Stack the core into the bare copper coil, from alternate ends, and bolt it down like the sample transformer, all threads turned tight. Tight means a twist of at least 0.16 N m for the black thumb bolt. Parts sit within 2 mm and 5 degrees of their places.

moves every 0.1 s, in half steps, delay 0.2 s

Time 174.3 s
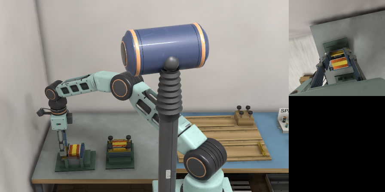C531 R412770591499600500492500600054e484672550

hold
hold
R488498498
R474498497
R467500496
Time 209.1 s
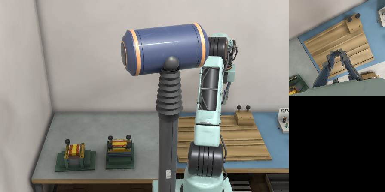C531 R579744641502599511599500489021e555641556

R380500451500476500500
R379500453499476502500
R381500452497474501500
R380500451497474501500
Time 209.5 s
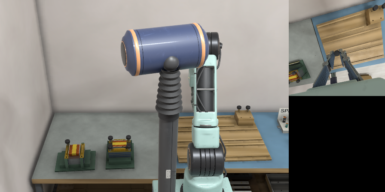C531 R552744631500599511600499508021e546633546

R378498450499476502500
R378500448499474502500
R382500450497474501500
R380500451498476499500
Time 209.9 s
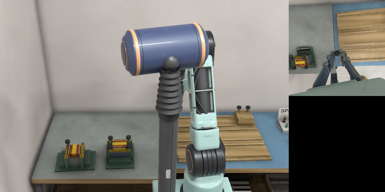C531 R525744620498599511596499528021e540630538

R377500452500474500500
R380500451499474502500
R380500451499474502500
R380500451499476502500
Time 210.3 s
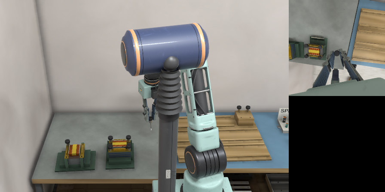C531 R498744609496599509589499546021e534629535

R380500451499476502500
R380500451499474502500
R380502451499474502500
R380502451500474500500
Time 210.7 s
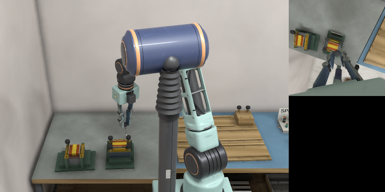C531 R471744598494599508578499562021e525631535

R380500451500474500500
R381502452499476502500
R395516456499478502500
R414530466501482503500
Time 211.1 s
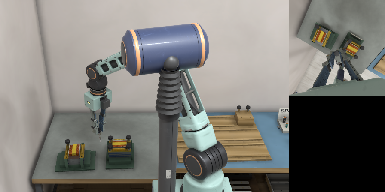C531 R445744587493600507565499576021e514637537

R448538479501490503500
R478536490499496502500
R496520499499498502500
R502506501
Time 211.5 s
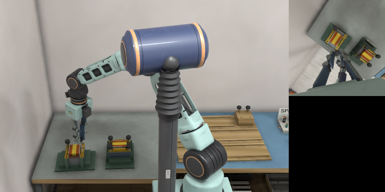C531 R432752582492600506558499582021e505643539

hold
R500500500
hold
R500502500
R499504502497500501500
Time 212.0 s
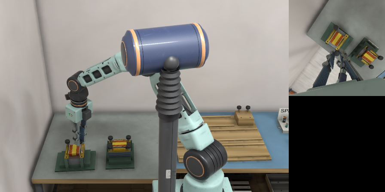C531 R432753582492599506557500582021e505643540

R501504503497500503500
R502504501497500503500
R501504498497500503500
R500506500
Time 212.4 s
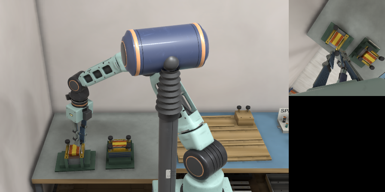C531 R432753583490599504557502582021e506643541

R502506501497500501500
R502504501497500503500
R500506500
R498508499
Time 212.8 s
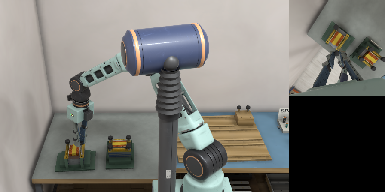C531 R432755583488599502557505582021e507643542

R498510499
R500512500
R500512500
R501510498
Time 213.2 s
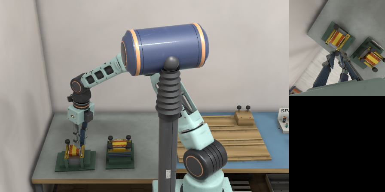C531 R432757583488599502557505582021e506644543

R501510498
R500510500
R499512502
R500512500
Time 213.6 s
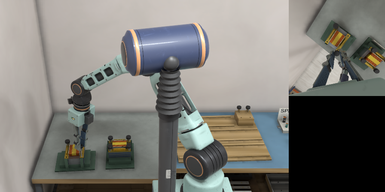C531 R432759582488599502557505582021e505645543

R500510500
R500510500
R500510500
R500512500
